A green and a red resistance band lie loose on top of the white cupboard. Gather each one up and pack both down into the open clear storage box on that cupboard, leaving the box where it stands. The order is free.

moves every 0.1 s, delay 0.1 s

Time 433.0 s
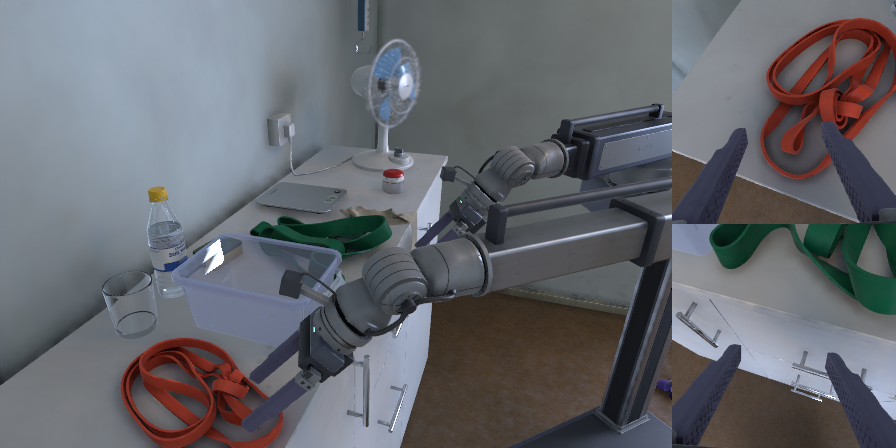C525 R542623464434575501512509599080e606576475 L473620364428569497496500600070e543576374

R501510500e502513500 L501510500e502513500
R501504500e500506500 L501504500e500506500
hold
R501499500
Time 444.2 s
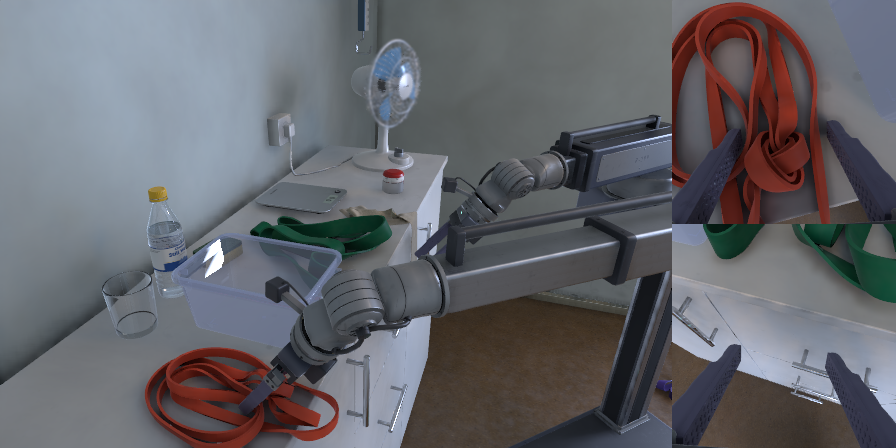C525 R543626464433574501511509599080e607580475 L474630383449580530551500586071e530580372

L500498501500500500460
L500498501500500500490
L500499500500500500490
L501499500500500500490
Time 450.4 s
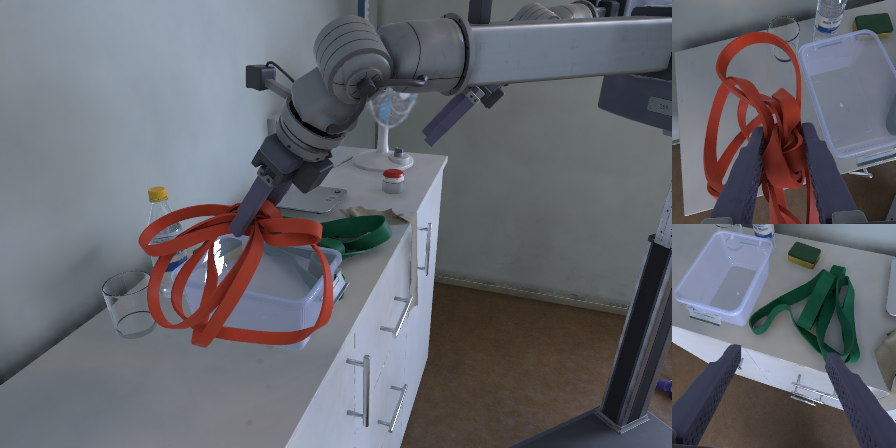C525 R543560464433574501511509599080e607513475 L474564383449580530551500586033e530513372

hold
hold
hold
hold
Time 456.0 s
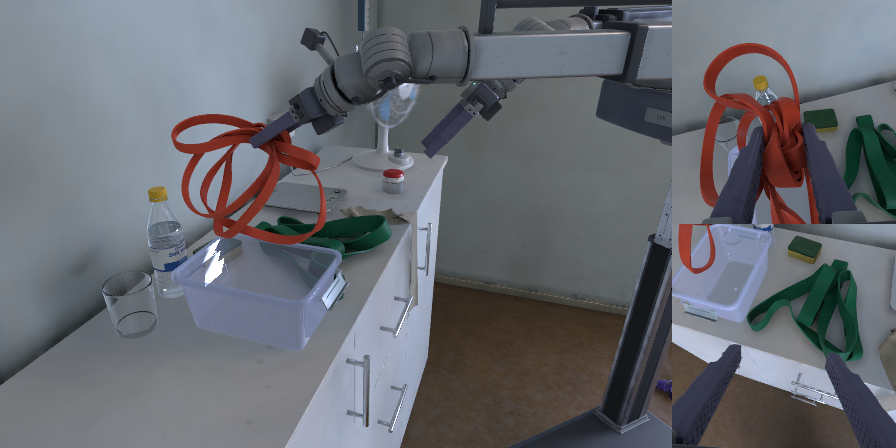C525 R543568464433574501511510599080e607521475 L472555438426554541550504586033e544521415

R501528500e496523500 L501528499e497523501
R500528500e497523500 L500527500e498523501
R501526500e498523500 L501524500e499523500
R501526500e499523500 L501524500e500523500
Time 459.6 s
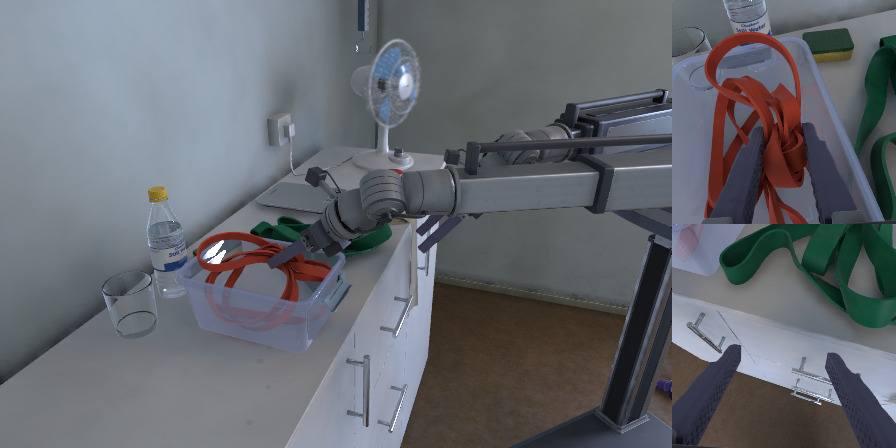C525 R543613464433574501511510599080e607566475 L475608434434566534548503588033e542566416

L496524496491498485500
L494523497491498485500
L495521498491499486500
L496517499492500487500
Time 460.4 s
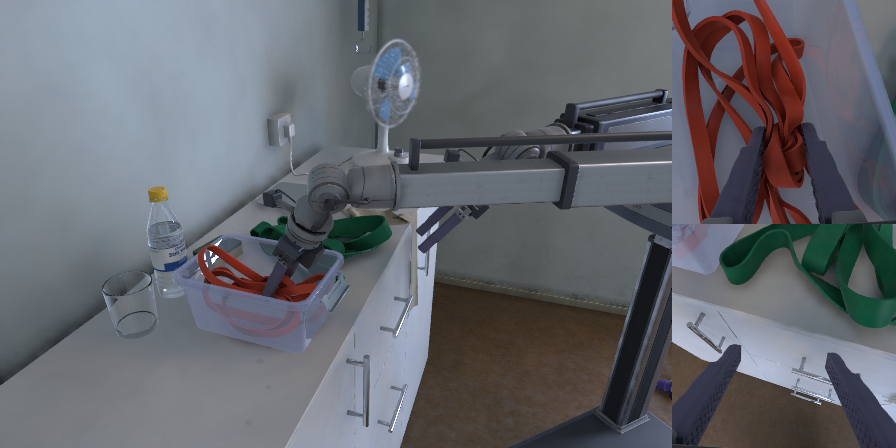C525 R543613464433574501511510599080e607566475 L472622433460589521549502587033e522566422

hold
hold
L501498500500500500522
hold
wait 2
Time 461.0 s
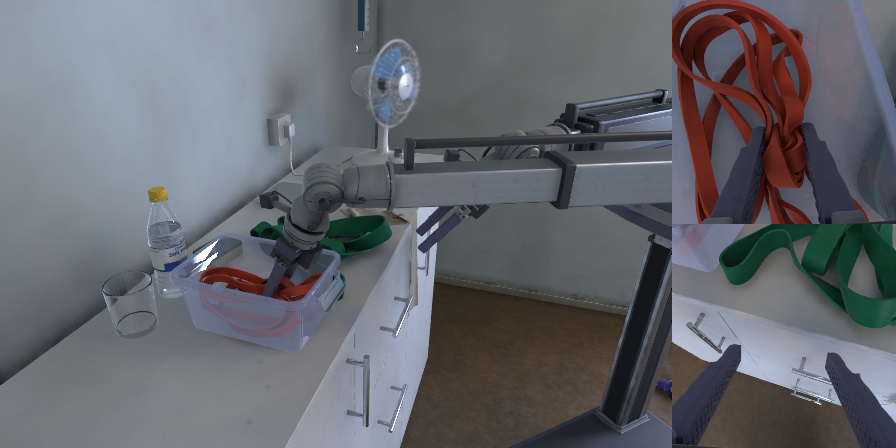C525 R543613464433574501511510599080e607566475 L472622433461590521549502587033e522566421

hold
hold
hold
hold
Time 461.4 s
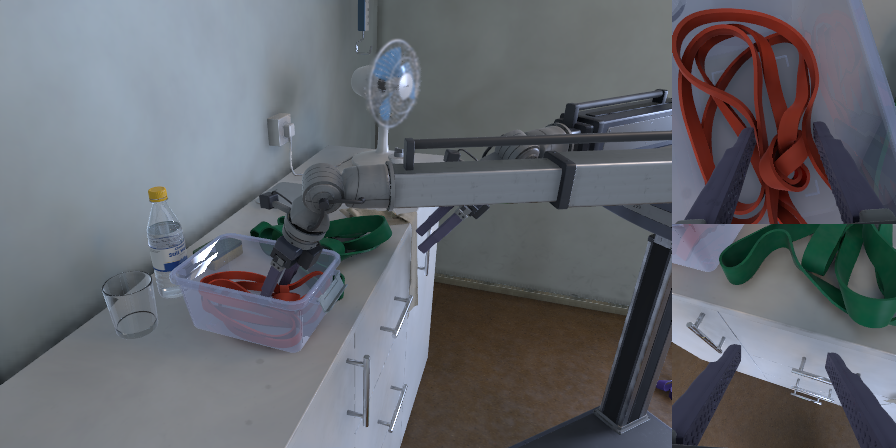C525 R543613464433574501511510599080e607566475 L472622433461590521549502587055e522566422

hold
L499494500502500504500
L499488500505500509500
L499479500508500515500
L500471500510500519500
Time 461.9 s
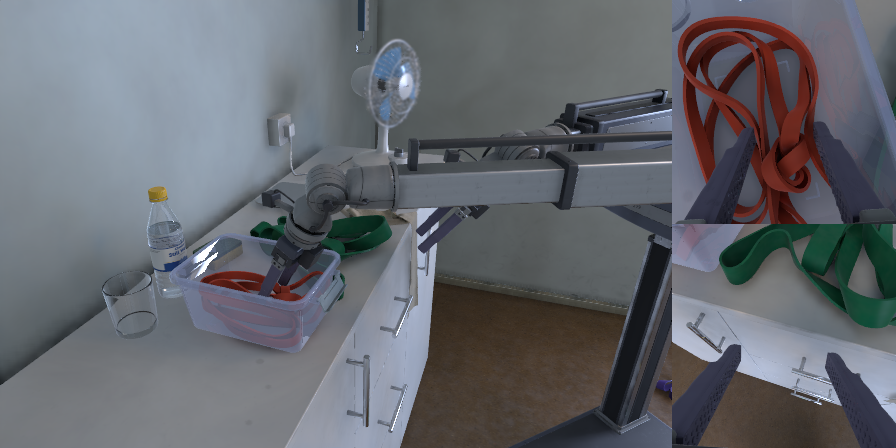C525 R543613464433574501511510599080e607566475 L471620433454585524549502587055e527566419

L500464500512500521500
L501460500512500522500
L505457497512500522500
L510456495511500521500
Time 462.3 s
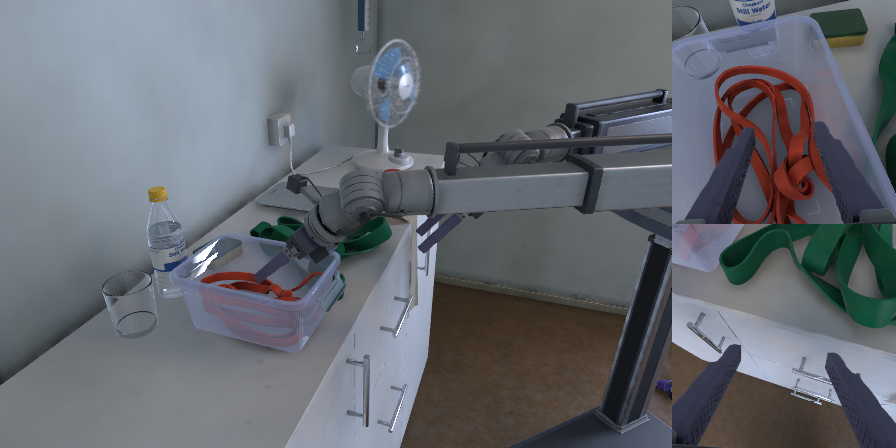C525 R543613464433574501511510599080e607566475 L471606433431563536548503587055e541566413

L512462494509500517500
L511473494507500511500
L507485496504500506500
hold
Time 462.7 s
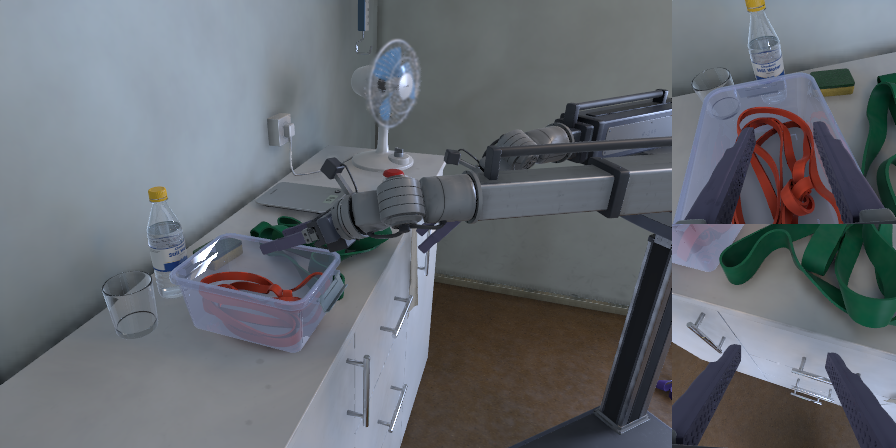C525 R543613464433574501511510599080e607566475 L476593431420543542548503588055e551566408

L501497500
hold
hold
R492495506499501502500 L508499491499499500500
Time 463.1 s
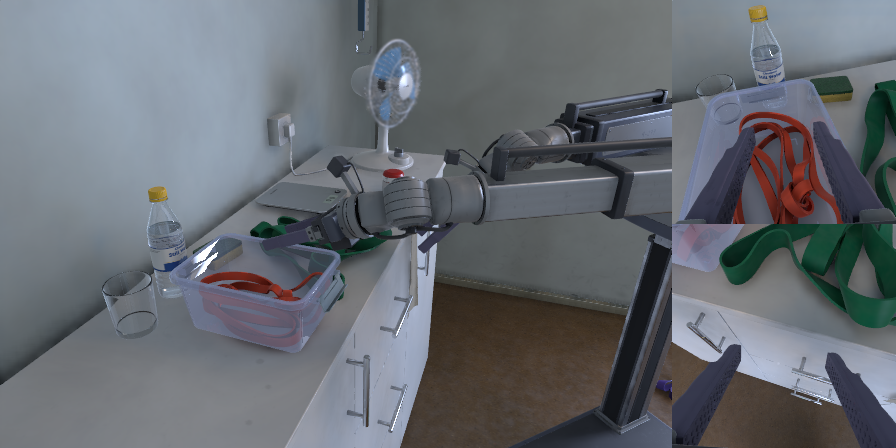C525 R543613464433574501511510599080e607566475 L476592430419541542548503588055e551566408

R482491513498503505500 L517499480499497500504
R473486521496505508500 L528500467499493500500
R467483527495506510500 L536501459498491499505
R464482531494506510500 L541503456497489499500
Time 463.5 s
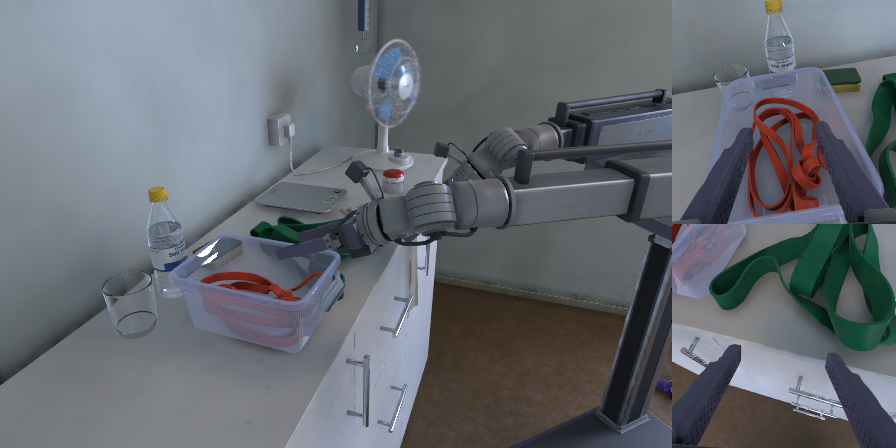C525 R532608472426567501516516597080e602566480 L487593419416542535540505591060e564566402

R463484531494506509500 L541505456497488498500
R462487532493506507500 L543507457496488497500
R463491532493506505500 L543509459496488496500
R463494533493506503500 L544513460496487493500
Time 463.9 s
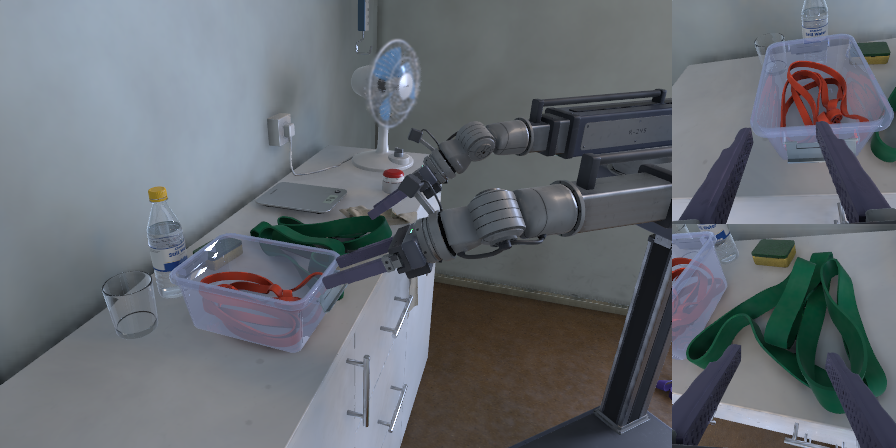C525 R516604484420560501522528594080e591566490 L504596401414547518525508597060e582566397

R463497533493506501500 L546517462496486490500
R463499533493506500500 L547522464495486487500
R463500532493506500500 L547526467495486485500
R464502532493506499500 L548529469496486483500
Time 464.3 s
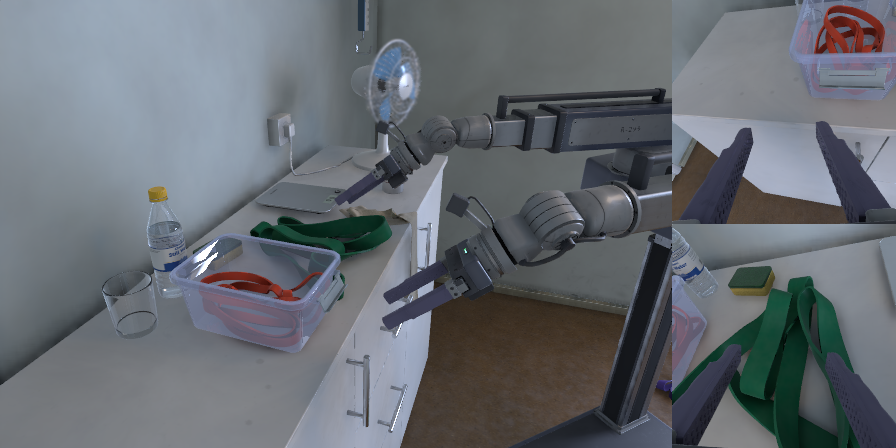C525 R500603498420560502529537588080e575566499 L524604387421561498507511599060e597566396

R465504531493506498500 L547529471498486482500
R471504526494505498500 L541525476499488483500
R479503519496504498500 L530518484499491487500
R490502510498502499500 L517510492500495493500
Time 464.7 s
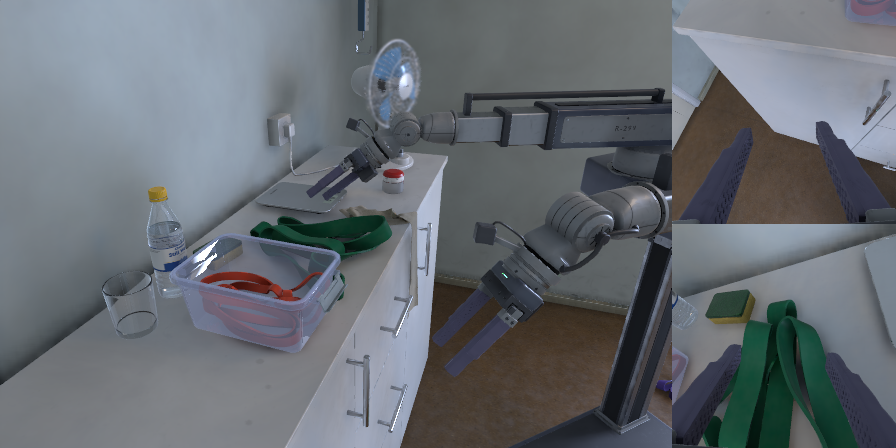C525 R489605508422562502536543583080e564566506 L539614378437576487494513599060e602566395

hold
L501500499500500499500
L500499500
hold
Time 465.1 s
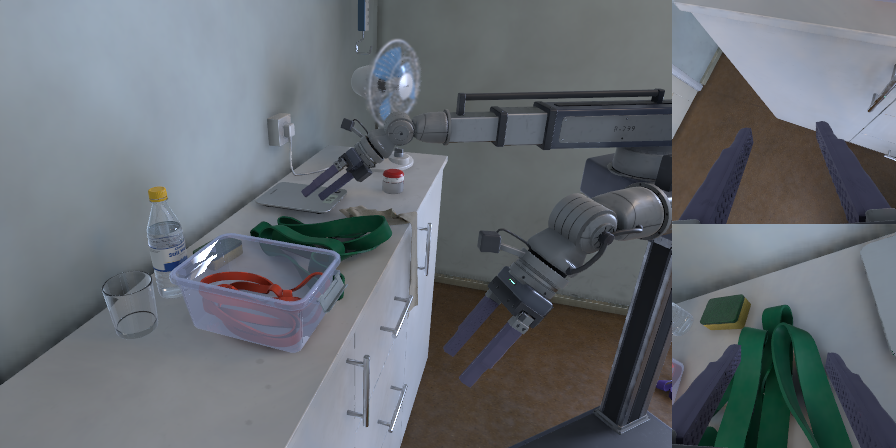C525 R487606509422563502537544582080e561566508 L542615377440579485492513599060e603566395

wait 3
R500498499
hold
hold
R501499500
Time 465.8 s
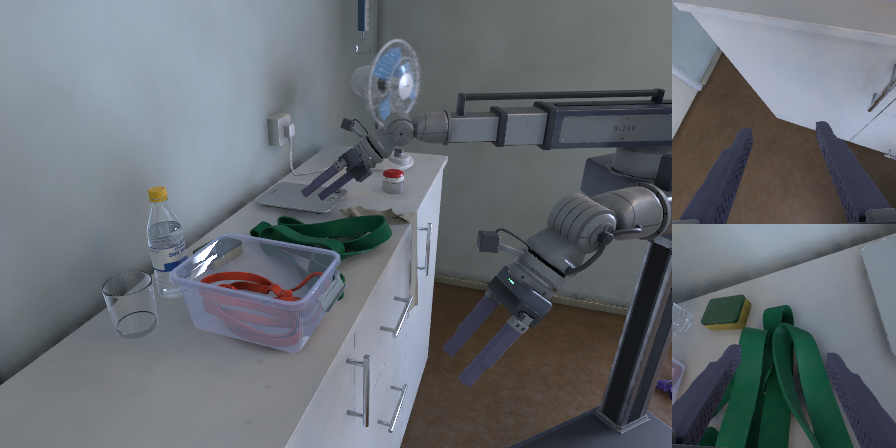C525 R487605509422563502537544582080e561566508 L542615377440579485492513599060e603566395

hold
R501501500 L501501500
R501508500e500508500 L501507500e500508500
R500517500e499517500 L500516500e499517500
R500524500e498522500 L500524500e498522500
R500526500e498524500 L500526500e498524499
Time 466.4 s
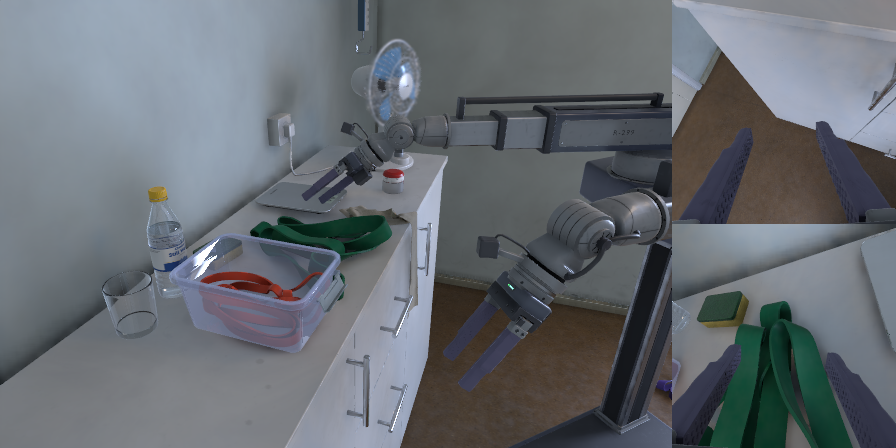C525 R487610509422563502538543582080e561572508 L542620377440579485492513599060e603572395

R501524500e500524500 L501524499e500524500
R501517500e501520500 L501518499e501520500
R501508500e501511500 L501509500e501511500
hold
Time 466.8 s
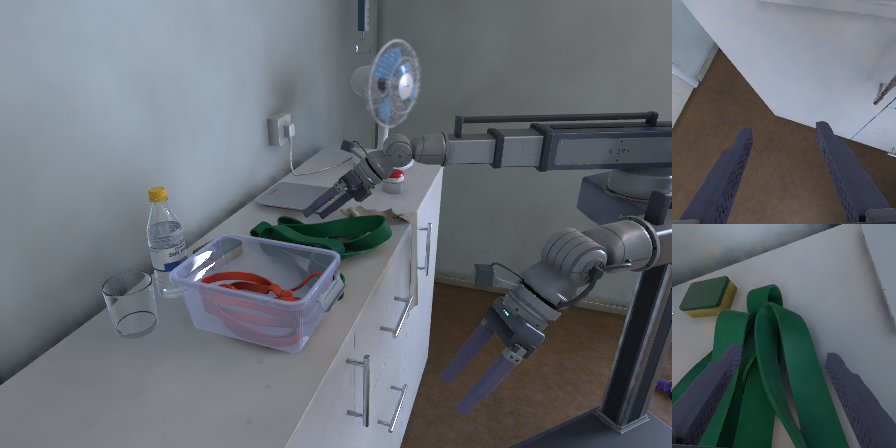C525 R487619509422563502537543582080e561580508 L542629377440579485492513599060e603580395

hold
hold
hold
hold
R501502500499500498500
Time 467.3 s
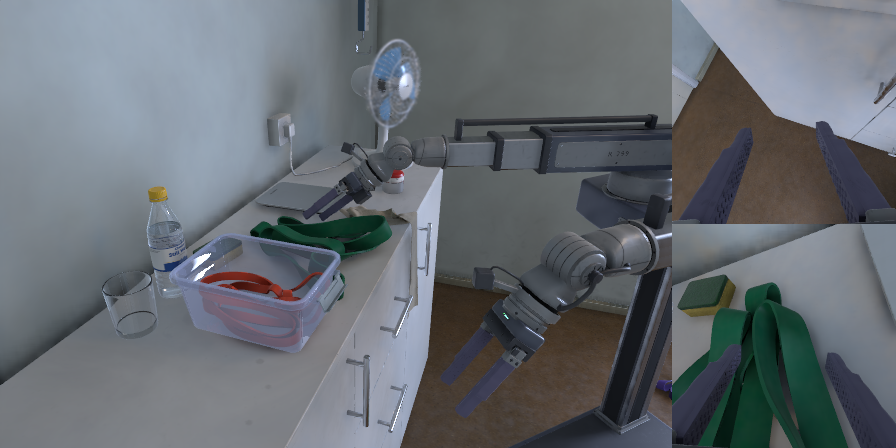C525 R487619509422563502537543582080e561580508 L542629377440579485492513599060e603580395

R501504500498499497500
R500505500497498496500
R500505500498498496500
R501506500498498496500
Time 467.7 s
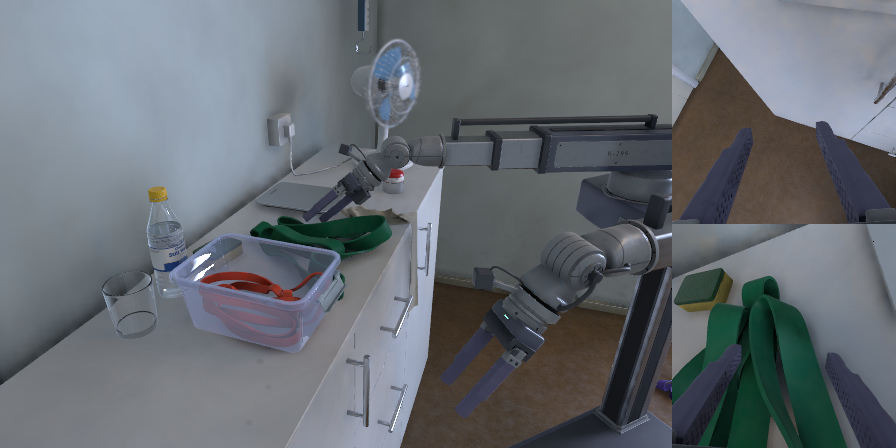C525 R487622509425566499538544581080e559580510 L542629377440579485492513599060e603580395

R501506500498498496500
R501506500498498496500
R500505500498498496500
R501506500498498496500
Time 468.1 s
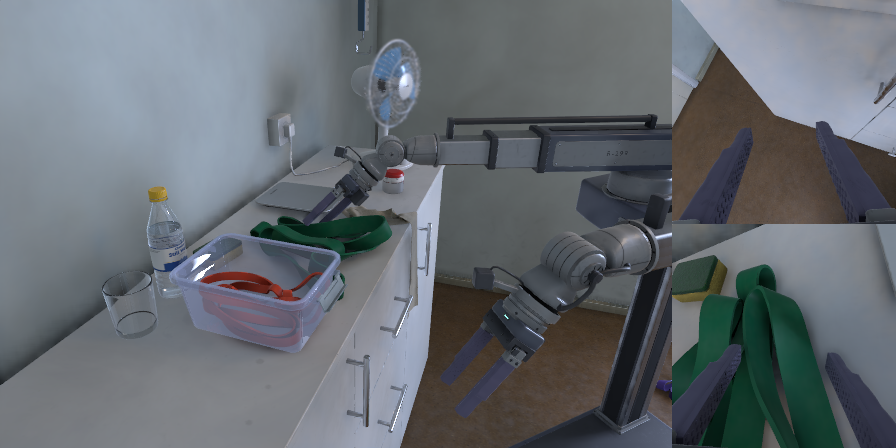C525 R487624509430571495538544581080e556580512 L542629377440579485492513599060e603580395

R501506501498498495500
R501506500498498495500
R500499500500501501500
hold
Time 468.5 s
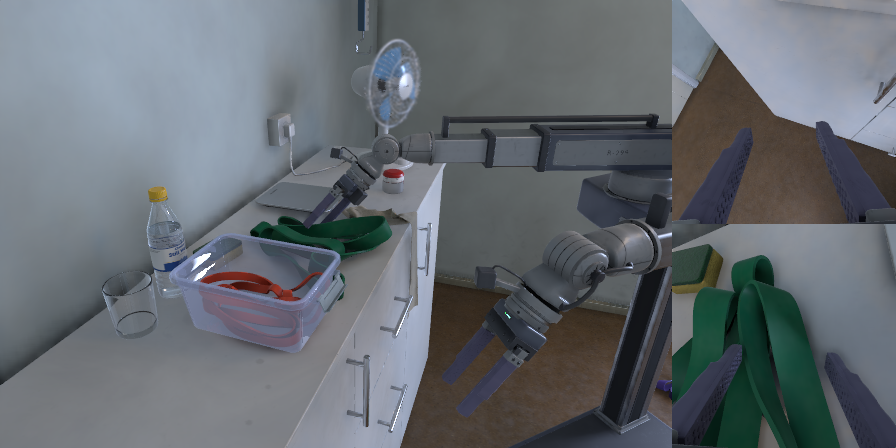C525 R487625509432573493538543582080e554580513 L542629377440579485492513599060e603580395

R500499500500501501500
hold
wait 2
R498499495
R496498489501500500500
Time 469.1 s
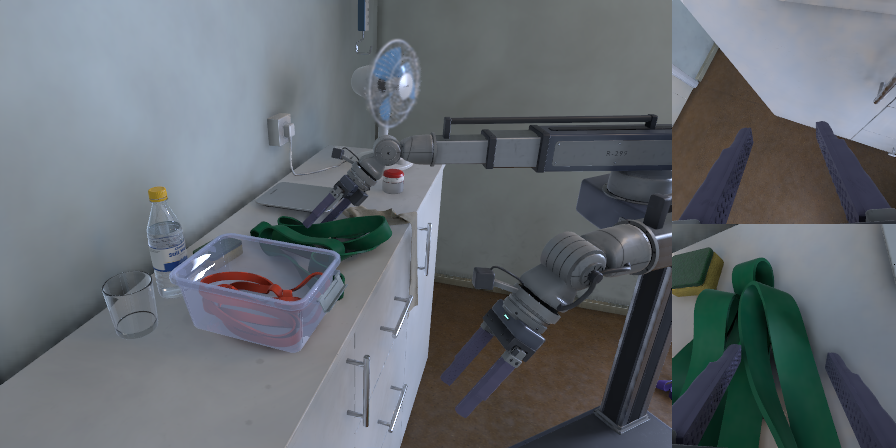C525 R487625509431572494538544581080e555580512 L542629377440579485492513599060e603580395

R492498481501500501500
R490497477
R490497474498500501500
R490498474
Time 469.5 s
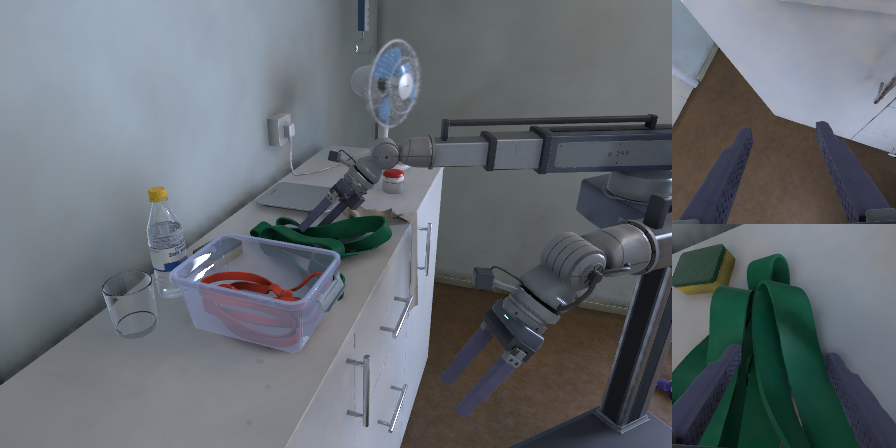C525 R484625501431572494538544582080e552580505 L542629377440579485492513599060e603580395

R492501479505500499500
R494504485513501497500
R497506489517501495500
R498506492517500493500
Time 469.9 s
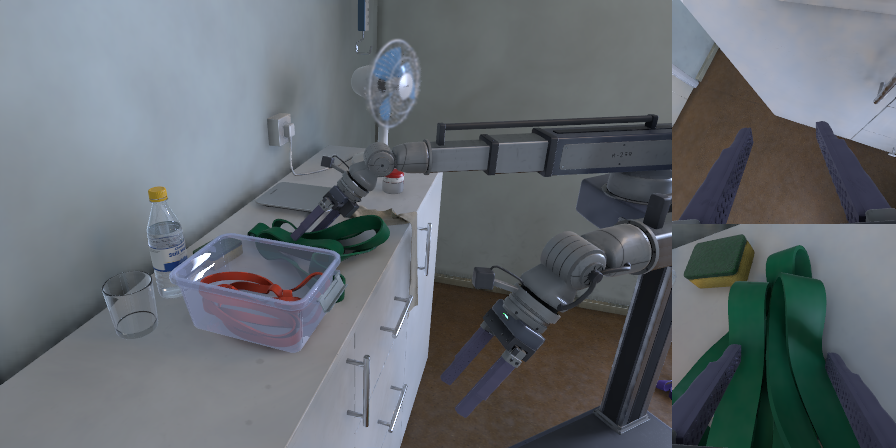C525 R481626494432574503540534585080e548580494 L542629377440579485492513599060e603580395

R498506496514500493500
R499505497509500494500
R499503498504500496500
R500501499501500499490
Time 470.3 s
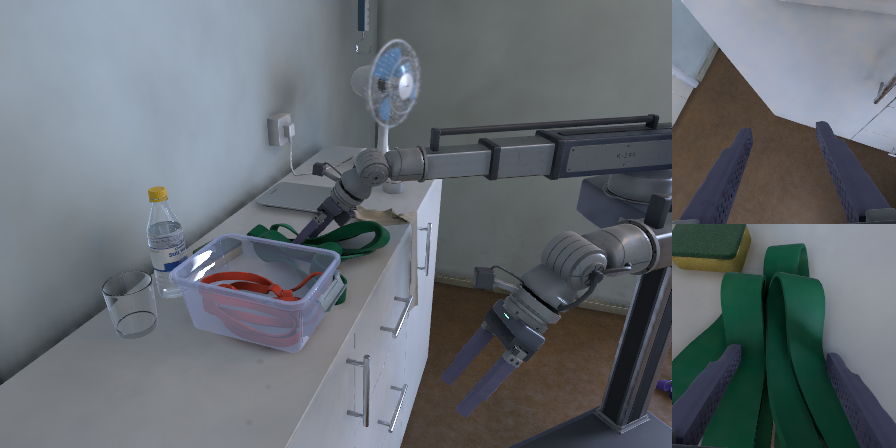C525 R481628493439577517542513590080e543580486 L542629377440579485492513599060e603580395

R500500499499500500490
R500500499498500500490
R500500499498500500490
R500500499499500500490
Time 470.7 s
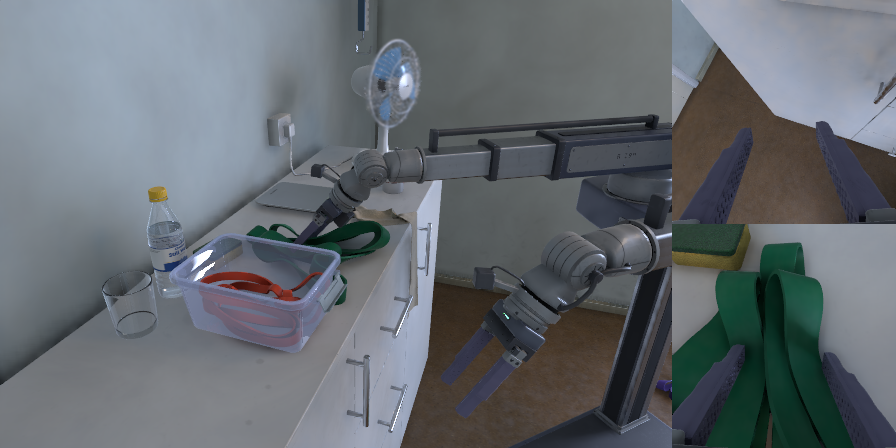C525 R481628493439577518542512590071e544580486 L542629377440579485492513599060e603580395

R500500499499500500490
R500500500499500500490
R500500500499500500490
R500500501499500499490
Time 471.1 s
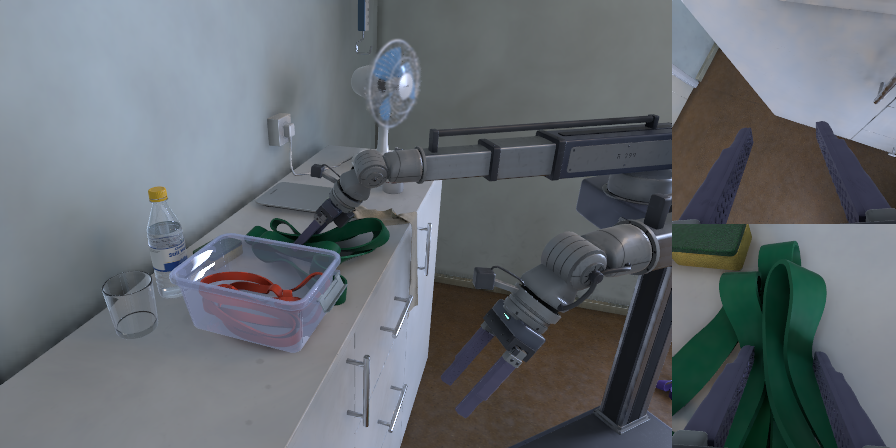C525 R481628492439577517542513590051e544580486 L542629377440579485492513599060e603580395

R500501501500500499490
R501501501500500499490
R501501501500500499490
R501501502500500499490
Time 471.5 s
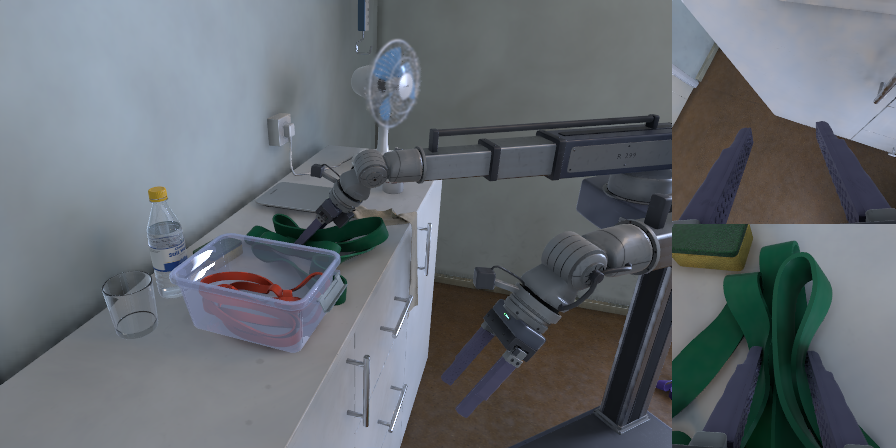C525 R480628492438577517542514590037e544580486 L542629377440579485492513599060e603580395

R500501502501499499490
R500501502501499499490
R500502503501500498490
R501502503500500498490
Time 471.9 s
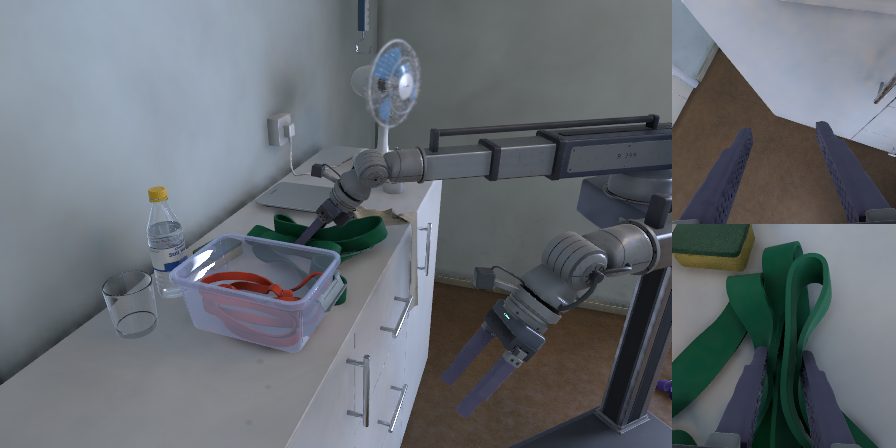C525 R480628492438577516541514590028e544580486 L542629377440579485492513599060e603580395

R501501503500500499490
R500501503501500499490
hold
hold
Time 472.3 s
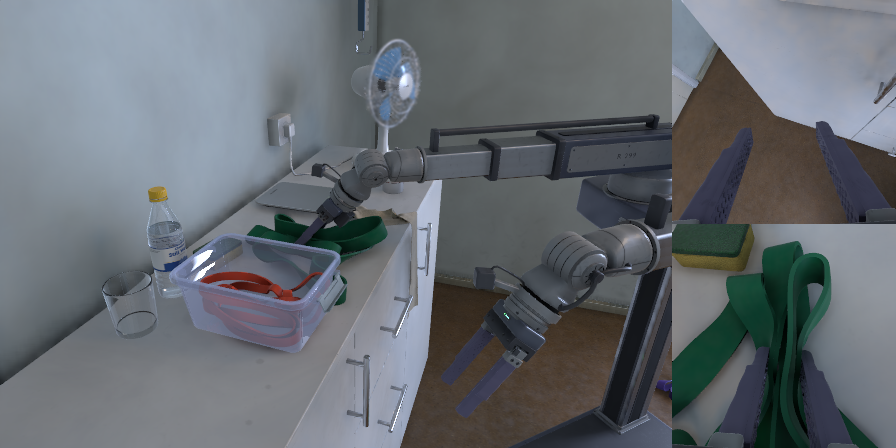C525 R481628492438577516541514590027e544580486 L542629377440579485492513599060e603580395

hold
R500499503 L500497500
R500495503e498494501 L500493500e500494500
R500490503e498489501 L499488500e500489500
R501484502e499484501 L500483500e499484500
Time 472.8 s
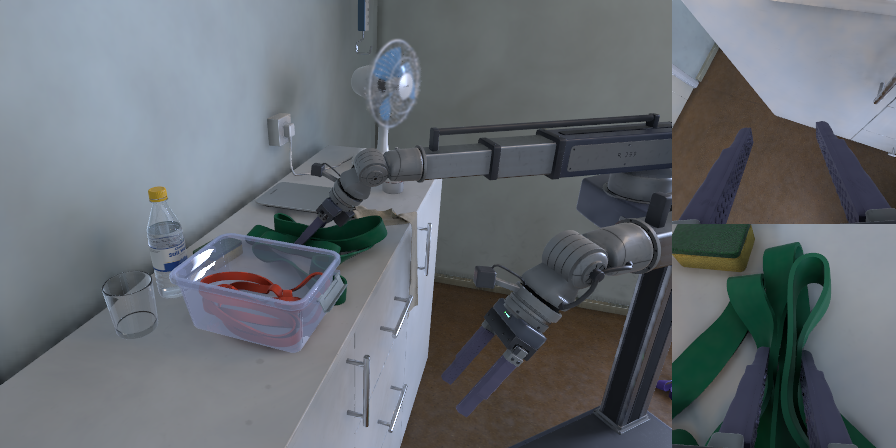C525 R480627492439577517541514590026e543577486 L542628377440579485492513599060e603577395

R501478501e500480501 L501478500e500480500
R501474501e501477501 L501474500e502477501
R501470501e503477500 L501470500e503477501
R501469500e504477500 L501470500e503477501
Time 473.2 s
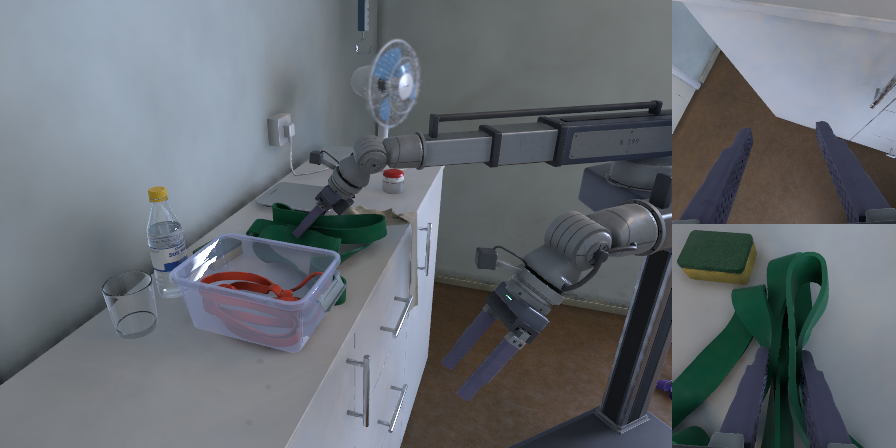C525 R480618492439577517541513590026e544568486 L542619377440579485492513599060e603568395

R502470500e503477499 L501471500e502477501
R501470500e502477500 L501471500e501477500
R501471500e501477500 L501472500e501477500
R501472500e500477500 L501472500e500477500
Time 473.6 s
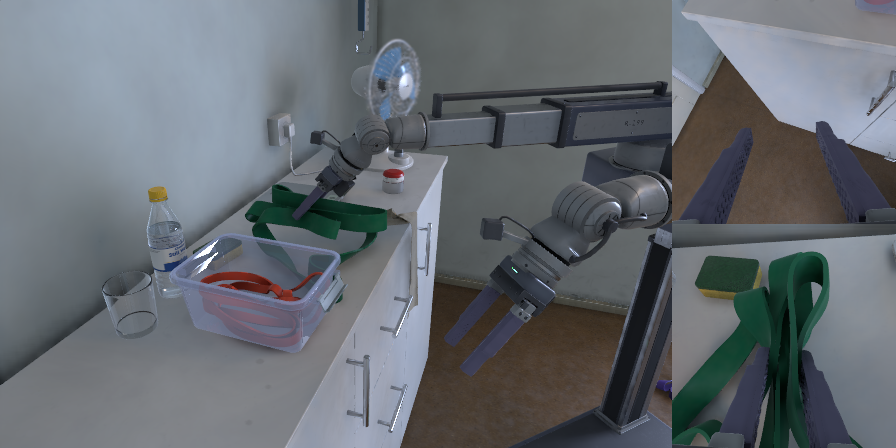C525 R480607492437576517541513590026e544558486 L542608377439578484492513599060e604558395

R501473500e500477500 L500473500e500477500
R501471500e501477500 L501471500e501477500
R501470500e501477500 L501471500e502477501
R501471500e501477500 L501471500e501477500
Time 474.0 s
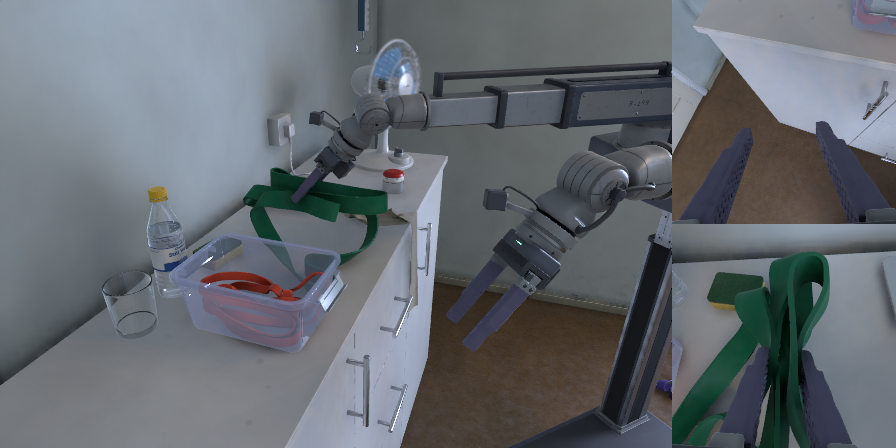C525 R480597492437576517541513590026e544548486 L542598377439578484492513599060e604548395

R501471500e500477500 L501471500e500477500
R501472500e500477500 L501472500e501477500
R501472500e500477500 L501473500e500477500
R501471500e501477500 L501472500e500477500
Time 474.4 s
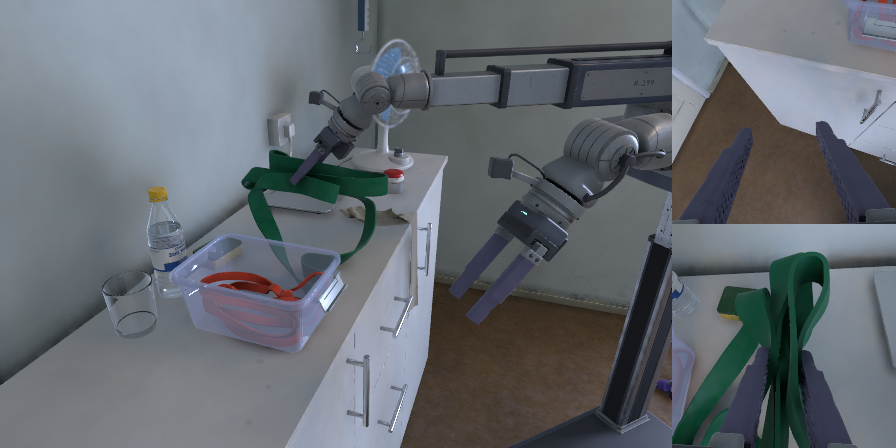C525 R480587492437576517541513590026e544538486 L542588377439578484492513599060e604538395

R501472500e501477500 L501472500e500477500
R501472500e501477500 L501472500e500477500
R501471500e501477500 L501471500e501477500
R502471500e502477500 L501471500e501477500
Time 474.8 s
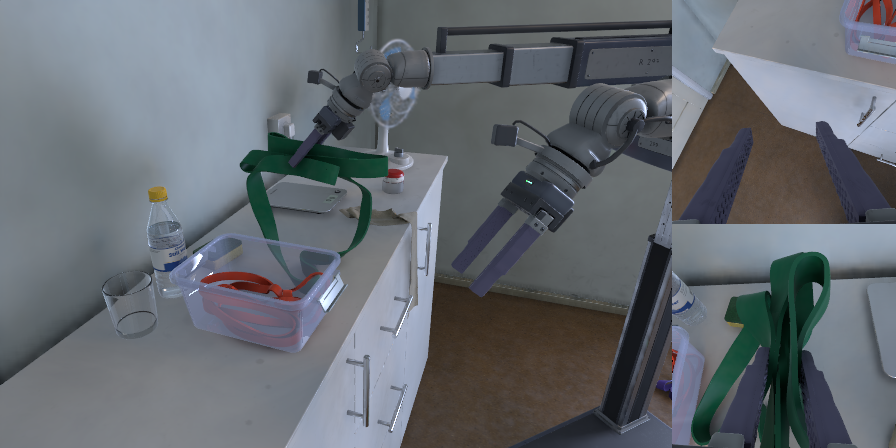C525 R480577492438576517541513590026e544528486 L542578377439578485492513599060e604528395

R502472500e501477500 L501472500e500477500
R501472499e500477500 L501473500e500477500
R501474500e499477500 L501475500e499477500
R501478500e497477501 L501478500e497477499
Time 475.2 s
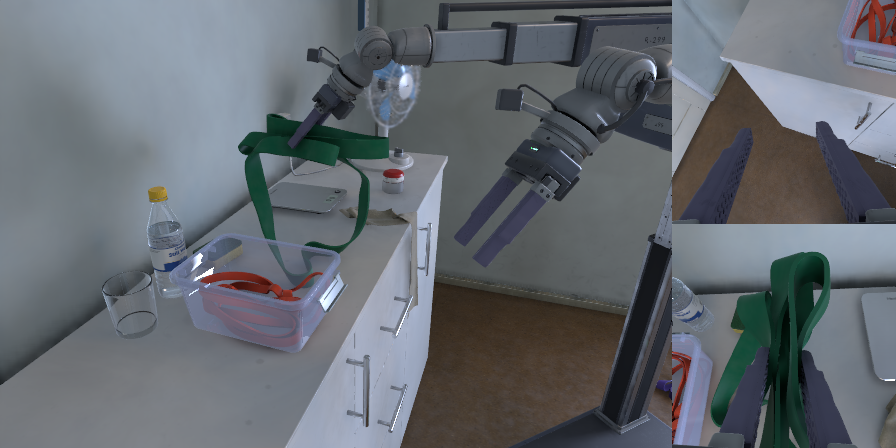C525 R480567492438576517541513590026e544518486 L542568377439578485492513599060e603518395

R501483500e498483501 L501483500e498483499
R501489500e498490500 L501489500e499490500
hold
hold
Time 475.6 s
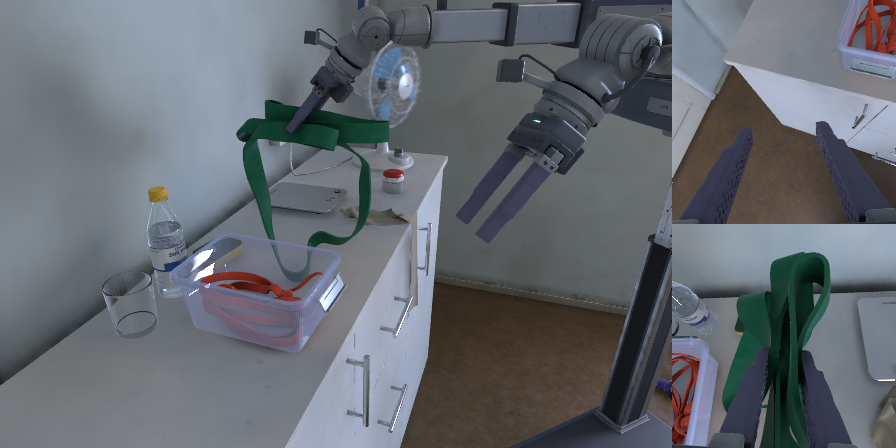C525 R480562492439577517542513590026e543513486 L542563377441579485492513599060e603513395

hold
hold
hold
hold
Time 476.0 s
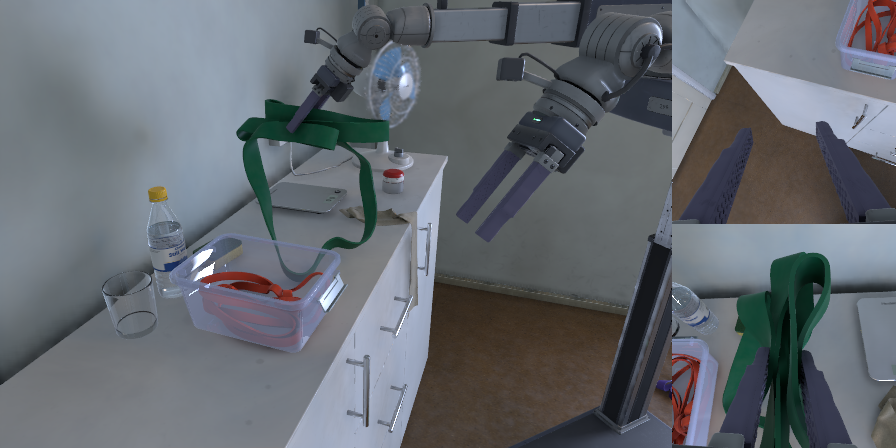C525 R480562493439577517542513590026e543513486 L542563377440579485492513599060e603513395

hold
hold
hold
hold
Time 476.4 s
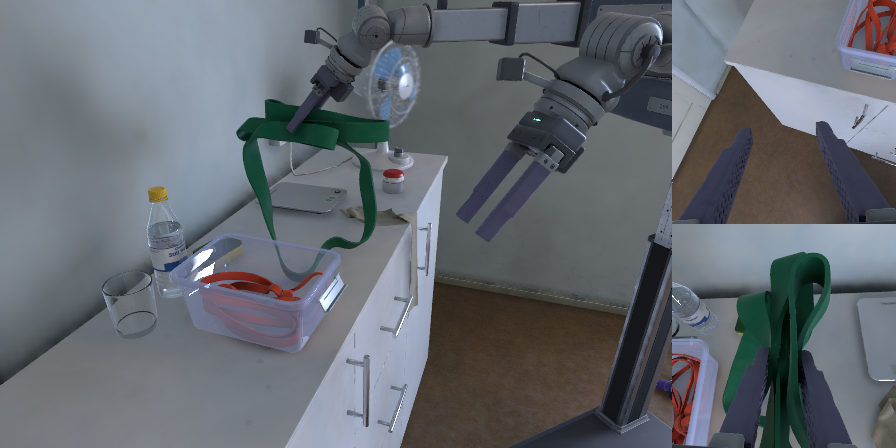C525 R480562493439577517542513590026e543513486 L542563377440579485492513599060e603513395

hold
hold
hold
hold
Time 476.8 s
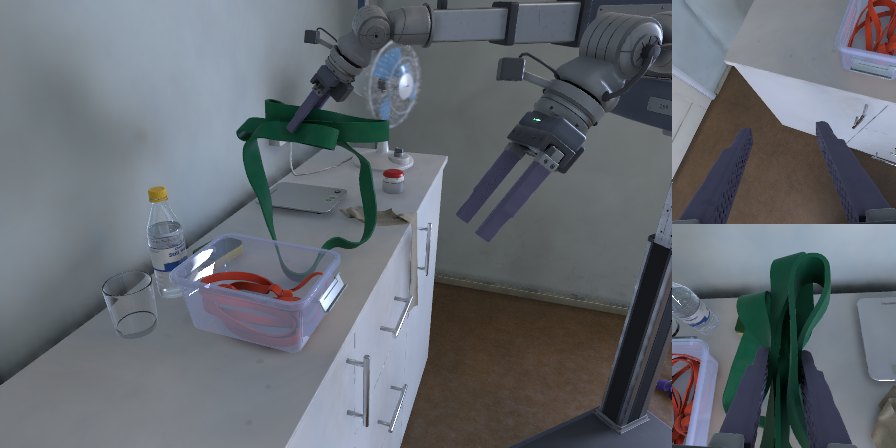C525 R480562492439577517542513590026e543513486 L542563377440579485492513599060e603513395

hold
hold
hold
hold
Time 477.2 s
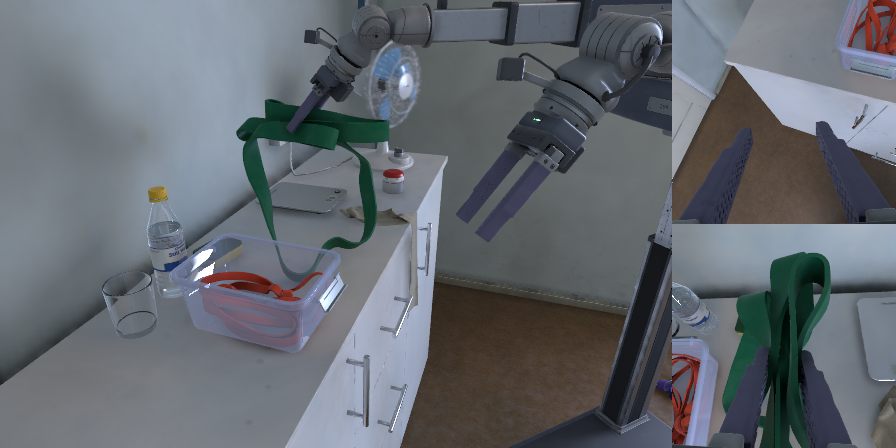C525 R480562492439577517542513590026e543513486 L542563377440579485492513599060e603513395

R501494500501499503500
R501488500503499506500
R501481500506499510500
R499474500508499513500
